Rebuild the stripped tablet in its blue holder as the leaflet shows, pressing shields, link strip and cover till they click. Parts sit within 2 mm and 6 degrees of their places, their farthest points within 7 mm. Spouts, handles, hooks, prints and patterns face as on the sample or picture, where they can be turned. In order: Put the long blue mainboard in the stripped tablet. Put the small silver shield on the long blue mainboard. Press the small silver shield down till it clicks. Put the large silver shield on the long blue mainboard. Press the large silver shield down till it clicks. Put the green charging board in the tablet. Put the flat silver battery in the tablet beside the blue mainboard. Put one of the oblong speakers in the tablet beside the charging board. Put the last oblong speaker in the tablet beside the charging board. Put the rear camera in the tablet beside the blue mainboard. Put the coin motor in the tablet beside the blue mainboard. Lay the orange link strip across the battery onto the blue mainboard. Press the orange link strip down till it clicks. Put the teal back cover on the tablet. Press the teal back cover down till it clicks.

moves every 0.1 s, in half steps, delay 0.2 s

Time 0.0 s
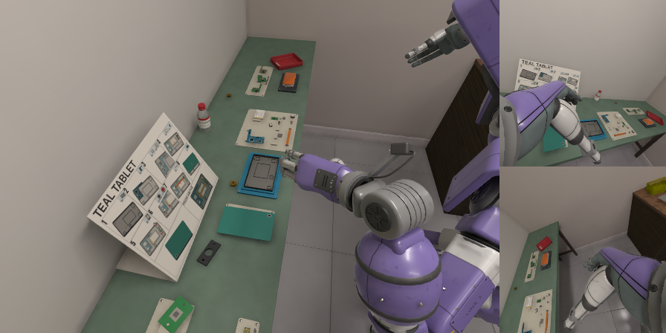C546 R615595451424563515549541577096t515488623i521606624m504606625r487607622e703561458 L532605353516560578597507475096t515512623i521394624m504394625r487393622e566645277

hold
B503499505
B512497517
B525494533
B538491550
B547489562
B552488570
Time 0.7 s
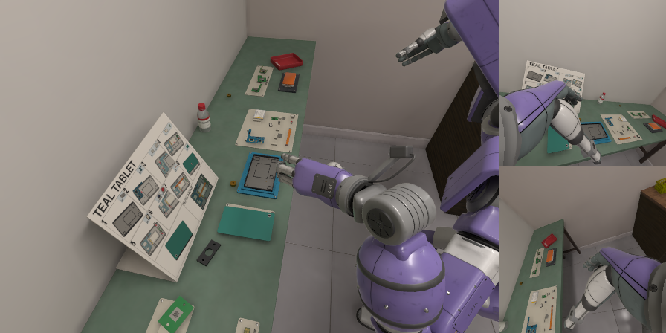C546 R605595452423563510544541580096t515488623i521606624m504606625r487607622e695561463 L528605350511560579598508481096t515512623i521394624m504394625r487393622e566645276

B554488573
B554488574
B549489566
B543490558
B532492544
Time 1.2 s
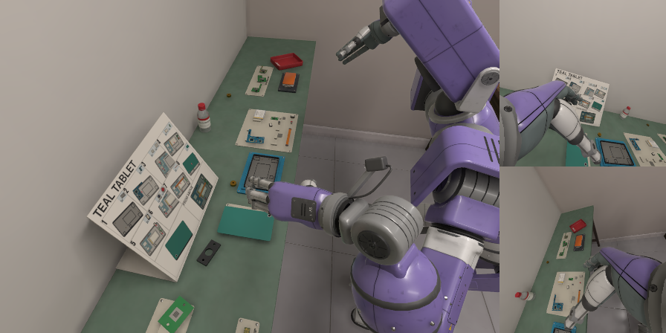C546 R561595455423563491523541588096t515488623i521606624m504606625r487607622e649561486 L512605337491560580600507506096t515512623i521394624m504394625r487393622e568645275

B519495527
hold
hold
hold
hold
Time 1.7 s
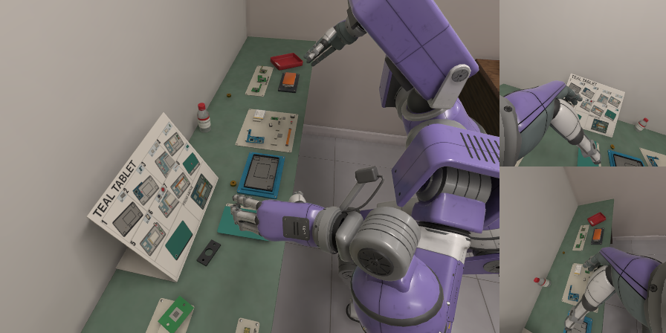C546 R542595452425563482513541590096t515488623i521606624m504606625r487607622e620561495 L507605329482560578598507517096t515512623i521394624m504394625r487393622e569645274

hold
hold
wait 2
Ri499500500m500490500r500497501
Ri497500500m500466493r500476499
Ri495500500m501445471r501442481
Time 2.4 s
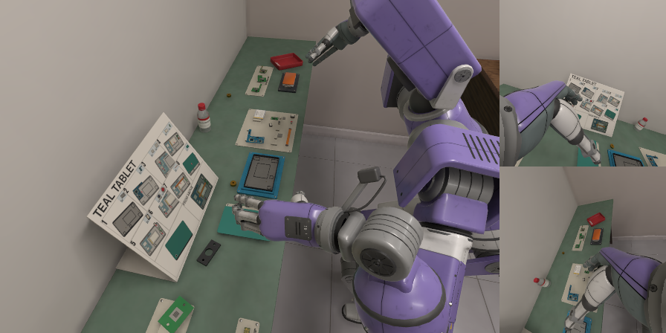C546 R543595452425563482513541590096t515488623i521606624m504606625r487607622e620561494 L507605329482560578598507517096t515512623i521394624m504394625r487393622e569645274

Ri495500500m502452457r502441455
Rm501475462r503464450
hold
Rm501498493r501500486
Rm501499495
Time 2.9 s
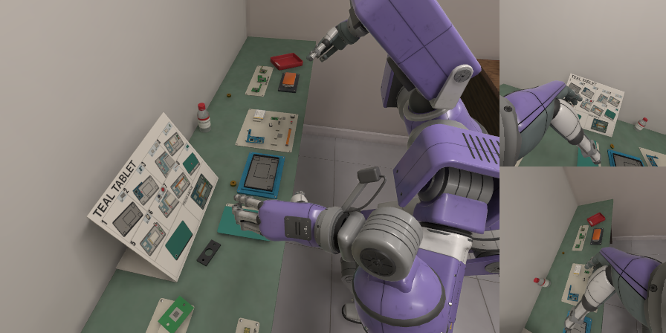C546 R543595452425563482513541590072t515488623i515605624m505545584r490540581e620561494 L507605329482560578598507517096t515512623i521394624m504394625r487393622e569645274

Rr500500497
hold
hold
hold
hold
hold
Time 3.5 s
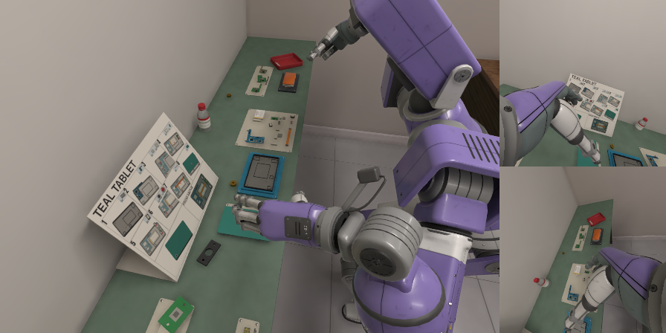C546 R543595452425563482513541590071t515488623i515605624m507543574r490540566e620561494 L507605329482560578598507517096t515512623i521394624m504394625r487393622e569645274

L497510509493508504500t500498501i500502501m500503500r500503500
L493522518487518510500t500492501i500508501m500508500r500509500
L485540533478530517500t500497501i500503501m500501500r500506500
L480554544469540523500t500484503i500509502m500506500r500506500
L478566554461550529500t500496500i500504500
L478570557458554532500r500503500
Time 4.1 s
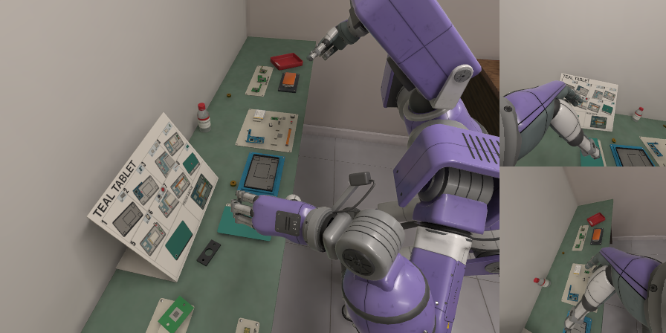C546 R543595452425563482513541590071t515488623i515605624m507543574r490540566e620561494 L505611334489568573599517500093t515507624i521399626m504398625r488400622e569646274

L480574558460556533500t500504499i500497499m500501500
L478576560460556533500t500487501i500506501m500506500e471498513
L478576560460556533500t500500499i500501500m500501500e462496516
L480576558457554533500t500494500i500503500m500501500e458496520
L484570548462548530500t500507499i500497499m500498500
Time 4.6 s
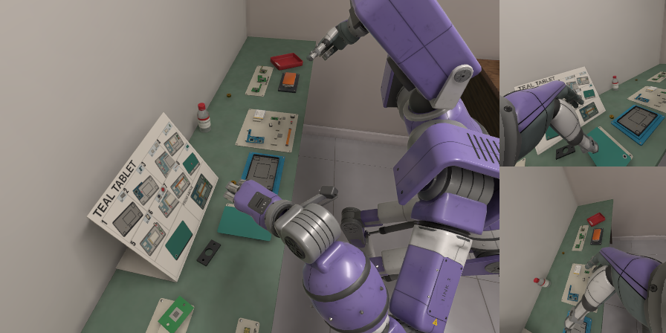C546 R543595452425563483513541590071t515488623i515605624m507543574r490540566e620561494 L500630347497588547578532446074t515496626i521407626m504406625r488404622e564646276

L489560540468542525500
L493544527476530519500
L497528514486518512500
L499514507494510506500
L499504501t500501500
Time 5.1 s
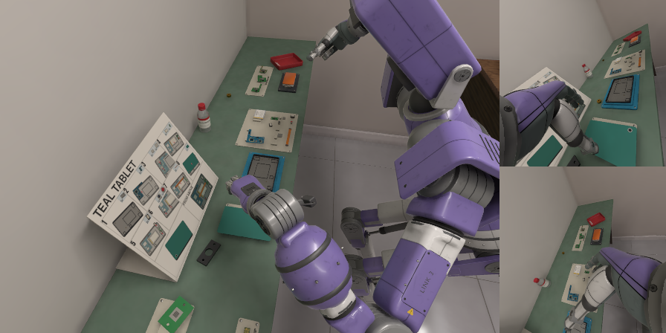C546 R543595452425563482513541590071t515488623i515605624m507543574r490540566e620561494 L497646357490597523546525415082t515501625i521405626m504404625r488404622e555646282

hold
hold
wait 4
R500502500497500500500
R501508499491500497500
R504514496484502493500e507508504
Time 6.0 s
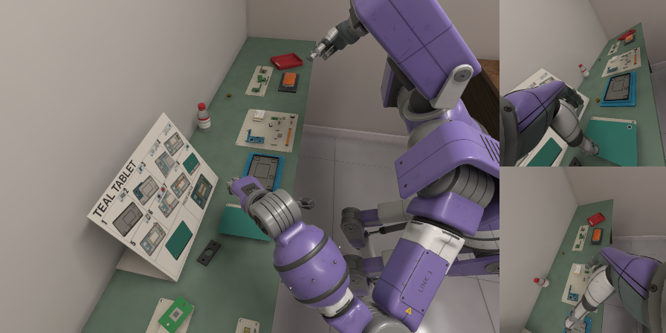C546 R543595452425563482513541590071t515488623i515605624m507543574r490540566e620561494 L496647357489597522544525413083t515502625i521405626m504404625r488404622e555646282

R506518494476502490500e511512505
R507522490466504489500e516518510
R508526486457504487500e516526515
R508526480449504487500e519530515
R507522470439504485500e520538519
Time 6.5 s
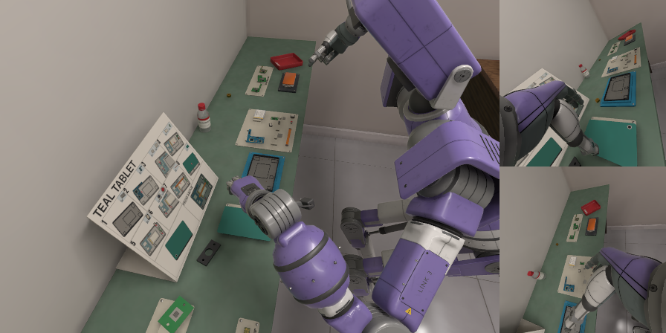C546 R544599450428564473517555582071t515488623i515605624m507543574r490540566e623564496 L496647357489597522544525413083t515502625i521405626m504404625r488404622e555646282

R505512463430506486500e519544521
R502502460422508486500e517550520
R495486459414510489500e519556521
R488470461405512489500e513562521
R480452466397514489500e510568521
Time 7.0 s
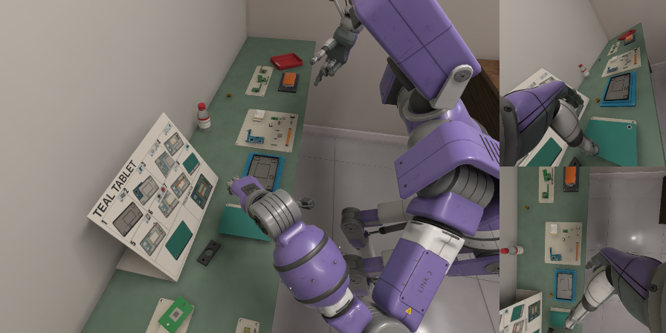C546 R546602441433549444529586541071t515488623i515605624m507543574r490540566e627573501 L496647357489597522544525413083t515502625i521405626m504404625r488404622e555646282

R469436481392516488500e505574521
R455424501387520488500e495582520
R442422525384524485500e488582516
R429426551379526478500e482584513
R414444575381528471500e472586512
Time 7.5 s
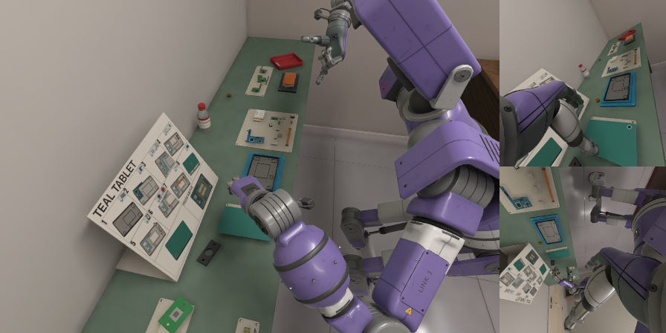C546 R539587435426496433538580454071t515488623i515605624m507543574r490540566e629590506 L496647357489597522544525413083t515502625i521405626m504404625r488404622e555646282

R397472592382530464500e460586506
R384506599385528455500e453580502
R371548598390526444500e442576497
R366588584400526434500e438568493 L500500500
R360626567408528425500e431562488
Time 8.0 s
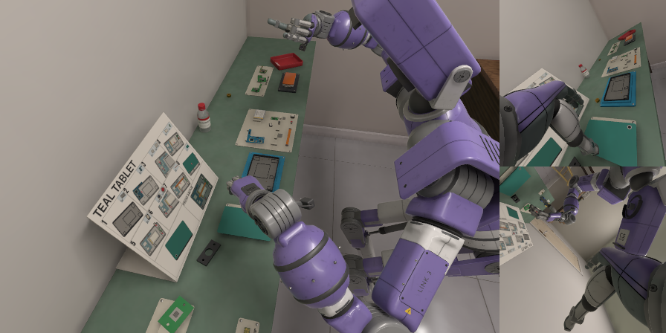C546 R512576458406473481525477406071t515488623i515605624m507543574r490540566e618614508 L496647357489597522544525413083t515502625i521405626m504404625r488404622e555646282

R366654549427528421500e428550486
R382670536449530417500e429536484
R410670527473526416500e435520484
R442654522493520418500e442508485
R472640512507508421500e447498488
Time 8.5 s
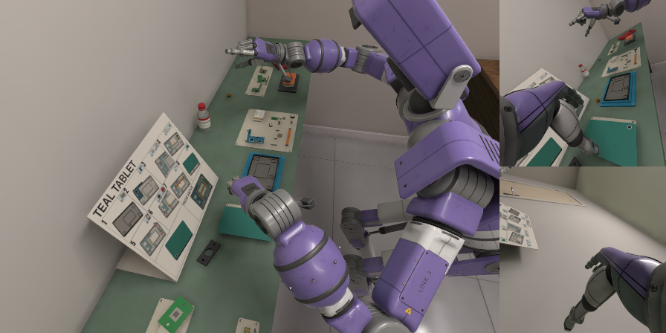C546 R482609472404529504475425438071t515488623i515605624m507543574r490540566e604624505 L496647357489597522544524413083t515502625i521405626m504404625r488404622e555646282

R497616506514498428500e453492491
R517594500517488433500
R531574491516478438500
R539554485513470443500
R548540482510464449500e466476492
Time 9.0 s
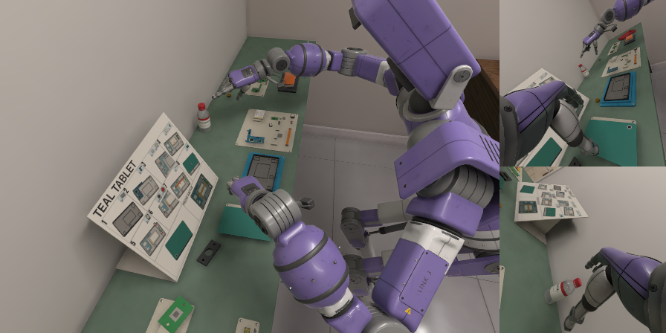C546 R477645475442581513432461438071t515488623i515605624m507543574r490540566e591624502 L496647357489597522544524413083t515502625i521405626m504404625r488404622e555646282

R553526479508460455500e470474493
R553510476505460460500e472476492
R551502477502460466500e473480491
R549494481500462472500e479480493
R546488484497462475500e477482492
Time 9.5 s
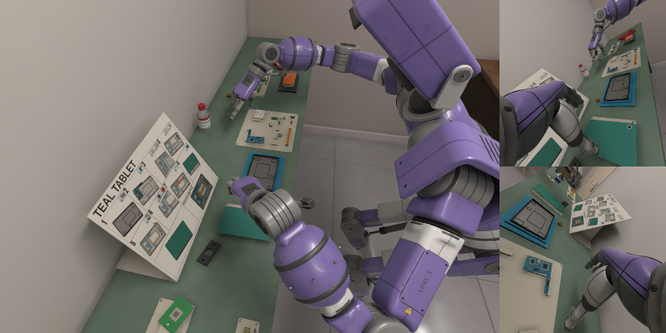C546 R490655470477597509446495416071t515488623i515605624m507543574r490540566e583619500 L496647357489597522544524413083t515502625i521405626m504404625r488404622e555646282

R542484485495466479500e482484493
R534484488496470485500e486484495
R530484490496474487500
R523486494496480490500
R515490496497486494500
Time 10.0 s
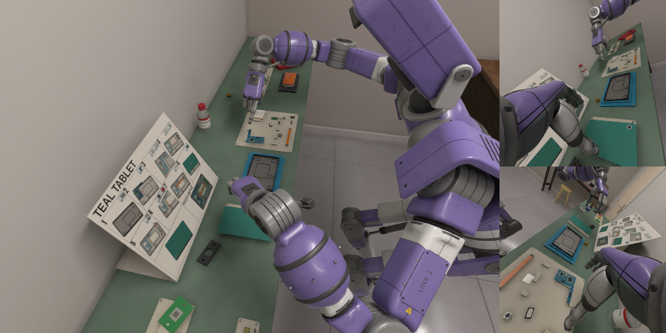C546 R502652466495600503474501403071t515488623i515605624m507543574r490540566e579614498 L496647357489597522544525413083t515502625i521405626m504404625r488404622e555646282

R508494497499492496500
hold
R500500500
R500500500500500500500
hold
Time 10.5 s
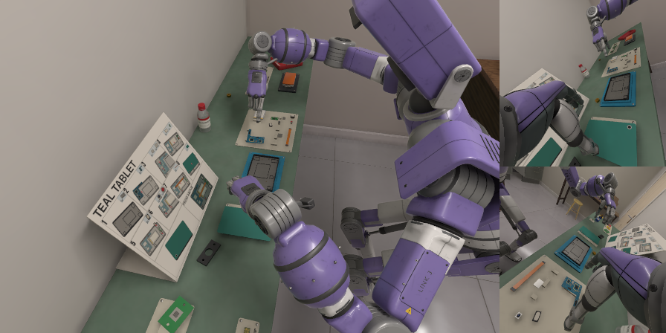C546 R506650465500600500485500401071t515488623i515605624m507543574r490540566e577614498 L496647357489597522544525413083t515502625i521405626m504404625r488404622e555646282

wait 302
R496514493t500503501i500492502
R491530483503500500500t500508502i500486502
R484554471507498498500t500511501i500484497e481512488
R481570462510498498500t500512500i500488493
R478576459510500498500t500509498i500490486
R480572464508500500500t500509493i501490486
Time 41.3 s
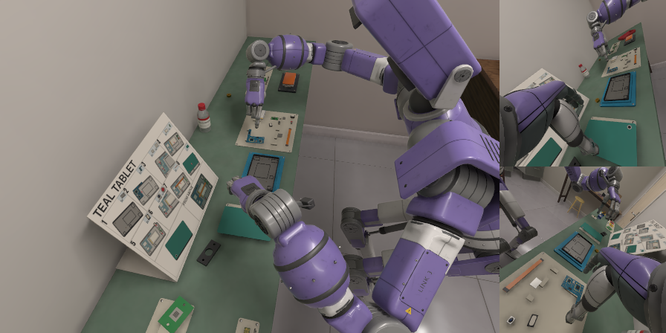C546 R504657461501600503486503401053t515498625i515588623m507543574r490540566e575615496 L496647357489597522544525413083t515502625i521405626m504404625r488404622e555646282

R485554475506500500500t500512485i500497492
R493534485t501511485i501497496
R496516493t500508493i500499499
Rt500506502i502490496m500500498r500501498
R500500500t500501497i500499499m500501500r500501500
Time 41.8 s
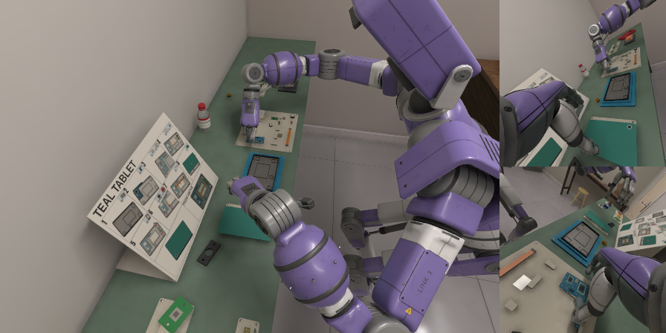C546 R500671454502600509486509401030t516515610i516578608m507543574r490540566e570621492 L496647357489597522544525413083t515502625i521405626m504404625r488404622e555646282

Rt500503498i501495499m500500499r500500499
Rt499496497i499504501m500500501r500500501
Rt500498500i500501501
R500504500t500499498i499504501r500500501
R500512500
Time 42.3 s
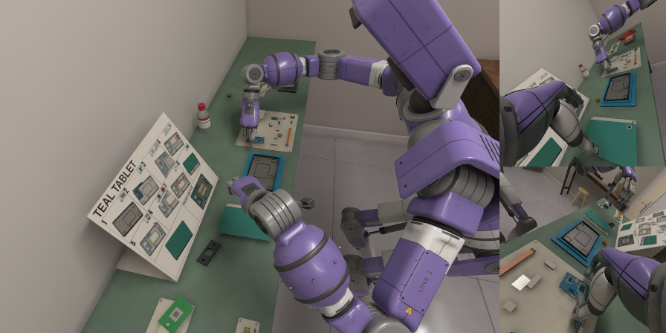C546 R500672454501600509486509401026t516517608i516574607m507543574r490541565e570621491 L496647357489597522544525413083t515502625i521405626m504404625r488404622e555646282

R500520500i500501500
R500524500
R500522500
R500518500
R500510500
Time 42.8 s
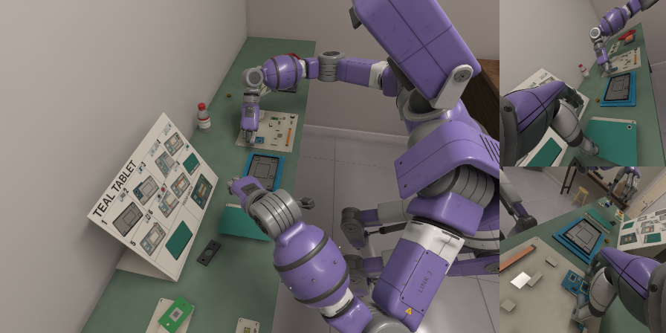C546 R500676454501600508486509401027t516518606i516576608m507543574r490541566e570623491 L496647357489597522544525413083t515502625i521405626m504404625r488404622e555646282

hold
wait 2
Rt501505500i501495500
hold
Ri501495500
Rt500498500i500495500
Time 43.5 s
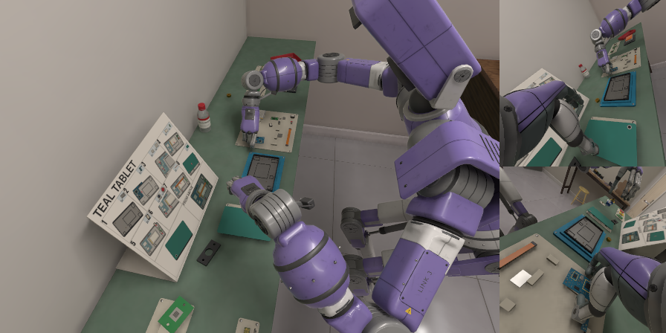C546 R500677454501600509486509401025t516519606i516575608m507543574r490541566e570624491 L496647357489597522544525413083t515502625i521405626m504404625r488404622e555646282

Ri500495500
Ri500495500
Ri501495500
Ri501495500
Rt500503499i500499499
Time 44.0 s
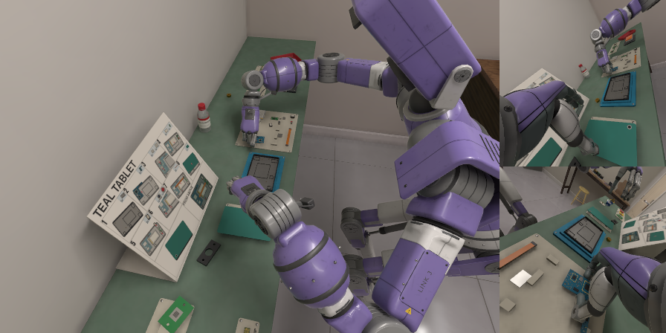C546 R500677454501600508486509401021t516518607i517567608m507543574r490541566e570624491 L496647357489597522544525413083t515502625i521405626m504404625r488404622e555646282

Rt500506499i500498498m500500498r500500498
Rt500508498i500496497m500500497r500500497
Ri501494498m500500497r500500497
R500498500m500500497r500500497
R499490499m500500497r500500497
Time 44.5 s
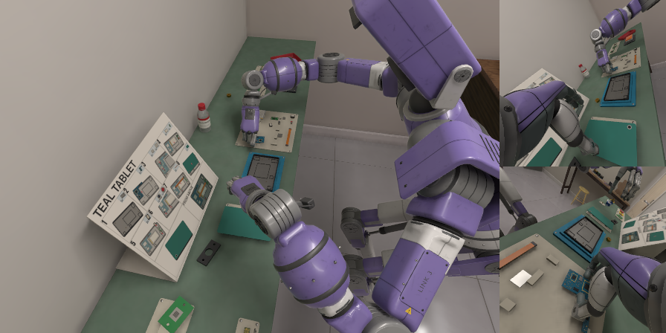C546 R500677454501600509486509401019t517520607i517566607m507543572r490541564e570624491 L496647357489597522544525413083t515502625i521405626m504404625r488404622e555646282

R500480492t500504497m500500497r500500497
R500474480t500502498i501494498m500500497r500500497e496482501
R501472453497502500500
R500472419493504502500t500503498i501493497m500500497r500501497
R501478390492506503500
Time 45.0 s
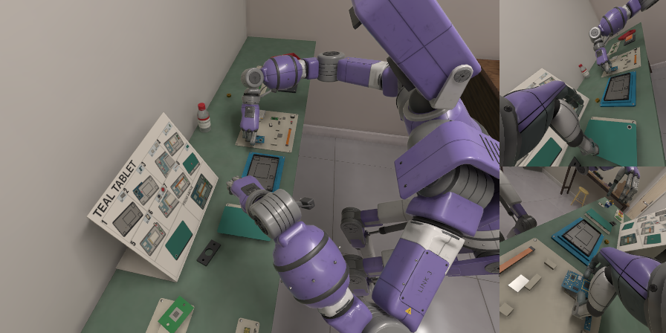C546 R500674452501600509486509401018t517522607i517567608m507543568r490541560e569622491 L496647357489597522544525413083t515502625i521405626m504404625r488404622e555646282

R501484376490506502500
R502490368490504502500m500501498r500501499e464506468
R502496366490504502500e461508462
R502504374490506502500e463512458
R502512388490506502500e468518458
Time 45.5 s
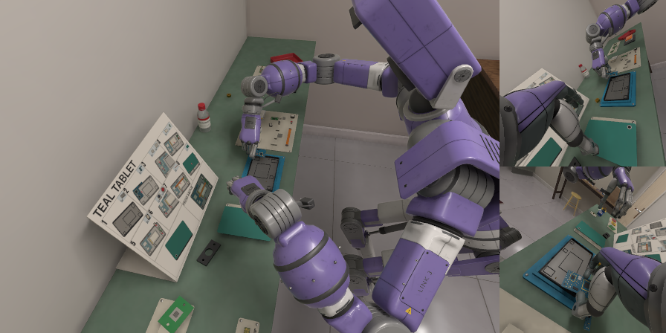C546 R500669425500600502482502402018t517522607i517567608m507544564r490542557e564623486 L496647357489597522544524413083t515502625i521405626m504404625r488404622e555646282

R500516417493504502500
R501518448496502501500
R500518475
R500512492
R500506500499500501500
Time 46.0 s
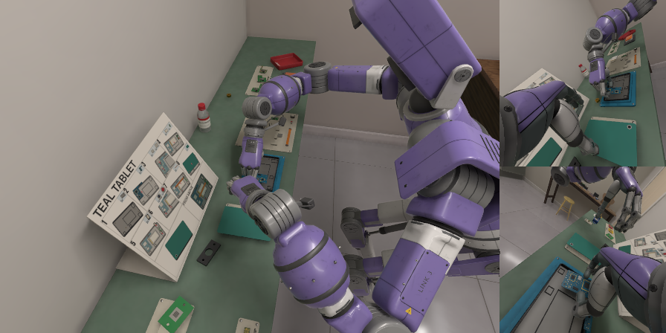C546 R500672399499600496478496402018t517522607i517567608m507545563r490542556e556627476 L496647357489597522544524413083t515502625i521405626m504404625r488404622e555646282

hold
hold
hold
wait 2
R496502501496506485500
R494506503490510470500
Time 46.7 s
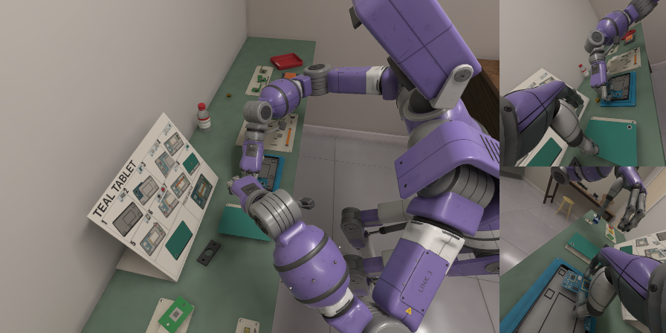C546 R500673399499600495478495402018t517522607i517567608m507545563r490542556e556627476 L496647357489597522544525413083t515502625i521405626m504404625r488404622e555646282

R496508501491508478500
R499508501496502490500
R500506500
R500506500500500500500
hold
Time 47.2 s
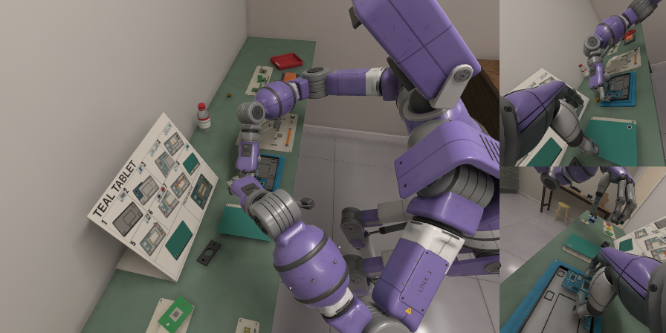C546 R500674399512599490473493404018t517522607i517567608m507545563r490542556e555629474 L496647357489597522544525413083t515502625i521405626m504404625r488404622e555646282

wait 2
Ri501494497
Rt500501498i501499498m500499504r500499504
Rt500499499i500504499m500499509r500498508
Ri499506500m500500508r500498508
Rt500498500m500500506r500499506
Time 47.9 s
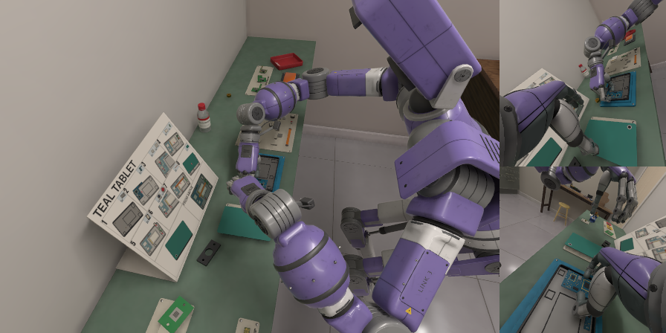C546 R500675399512599490473493404018t517522607i517567608m507544564r490542557e555630474 L496647357489597522544525413083t515502625i521405626m504404625r488404622e555646282

Rt500499500m500500504
R500496500
R500490500
R503484508
R507480521
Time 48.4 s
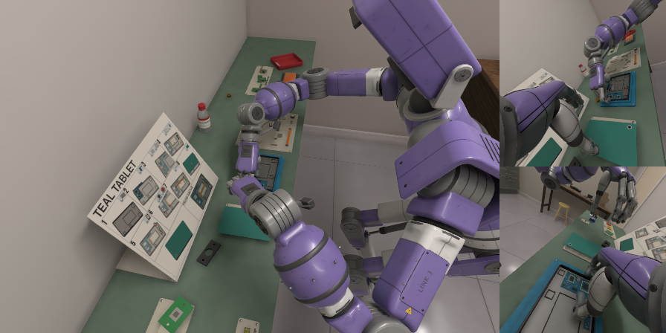C546 R500675399512599490473493404022t517521606i516573608m507543575r490540566e555629474 L496647357489597522544525413083t515502625i521405626m504404625r488404622e555646282

R516480546501500501500
R527484576501498504500e542482557
R534488603501498504500
R540492617501498504500
R543494620503498503500
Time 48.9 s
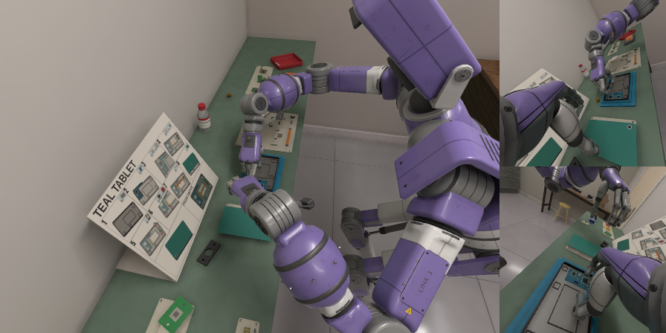C546 R504670411510599491474494404022t517521606i516573608m507543575r490540566e564626485 L496647357489597522544525413083t515502625i521405626m504404625r488404622e555646282

R544498624504498504500
R544498624504498504500e580480552
R543502622501498504500e579478545
R543502622501498504500
R543506625504498504500
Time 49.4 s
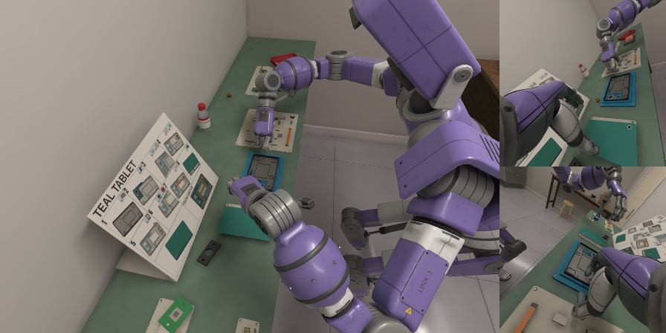C546 R514669439506600493475495403022t517521606i516573608m507543575r490540566e580624497 L496647357489597522544525413083t515502625i521405626m504404625r488404622e555646282

R542504621504498504500
R544506624504498504500
R541508612503498503500
R537510603503498503500
R527510579e524486507
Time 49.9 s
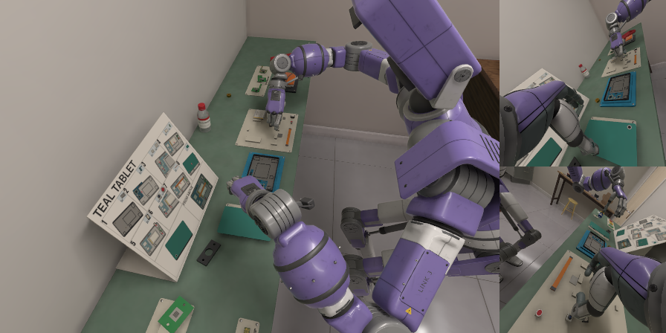C546 R524670470502600495477496403022t517521606i516573608m507543575r490540566e598619505 L496647357489597522544525413083t515502625i521405626m504404625r488404622e555646282

R516510552501500501500
R509508528501500501500
hold
hold
R500500500
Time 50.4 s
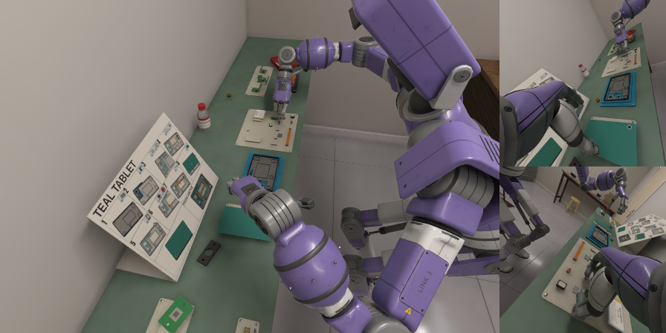C546 R531672488499600496478496403022t517521606i516573608m507543575r490540566e604617507 L496647357489597522544525413083t515502625i521405626m504404625r488404622e555646282

hold
R500504500t500505500i500495500
R500512500
R500520500i500495500
R500524500t500502500i500496500
R500522500
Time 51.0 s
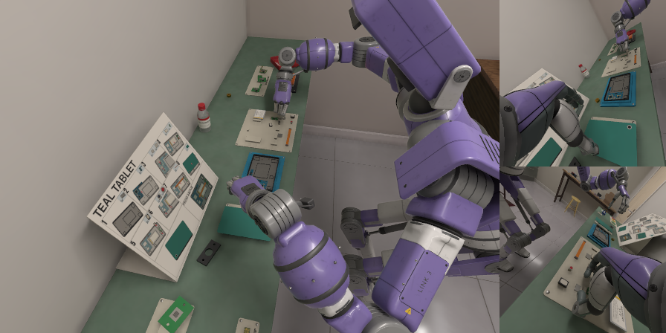C546 R531674488499600497478496403016t517525606i517569608m507543575r490540566e604617507 L496647357489597522544525413083t515502625i521405626m504404625r488404622e555646282

R500516500t500502500i500498500
R500510500
Ri500497499m500500499r500500499
Ri500499500r499500500
Ri500498500r499500500
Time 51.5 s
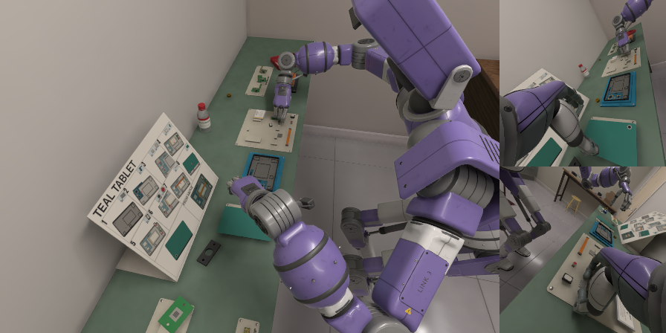C546 R531678489499600496478496403011t517528606i517565608m507543575r490540566e604619506 L496647357489597522544525413083t515502625i521405626m504404625r488404622e555646282

Rt501501500i500501500r500500501
Rt501505500i501495500
hold
Rt500504500i500495500
Ri500495500
Rt500502500i501495500
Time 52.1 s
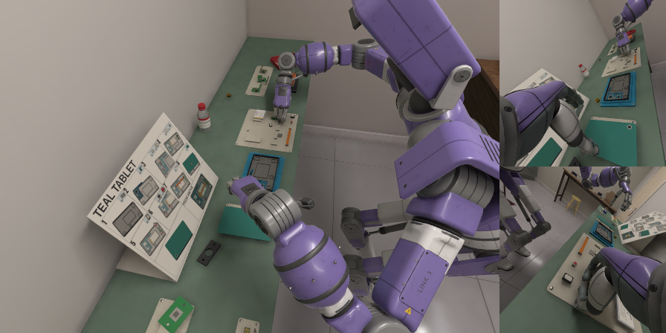C546 R531678488499600497478496403004t518532606i518560608m507543574r490540567e604619506 L496647357489597522544525413083t515502625i521405626m504404625r488404622e555646282

Rt500498499i500499499
Rt500501498i500498498m500500499r500500498
Rt500504497i500497497m500500497r500500497
R499496499t501504498r500500497
R499488499t501504499i501495498m500500497r500500497
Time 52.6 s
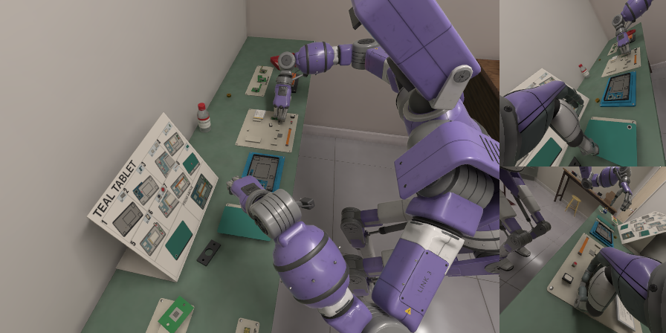C546 R531678489499600497478496403003t518532606i518558608m507543573r490540565e604619506 L496647357489597522544525413083t515502625i521405626m504404625r488404622e555646282

R497480492t500503499m500500497r500500497
R494476480m500500497r500500497
R487476454497500500500m500500497r500500497
R478478423494500500500
R471482397493500502500m500500497r500501497
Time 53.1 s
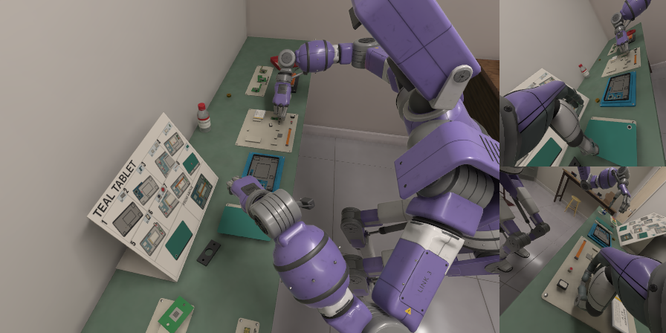C546 R530674486499600497478496403003t518533607i518558608m507543568r490540561e604618506 L496647357489597522544525413083t515502625i521405626m504404625r488404622e555646282

R466486380493500502500e464510491
R465490375493500502500e456510488
R464492370493500502500m500501498r500501499
R464494370492500503500
R465496375
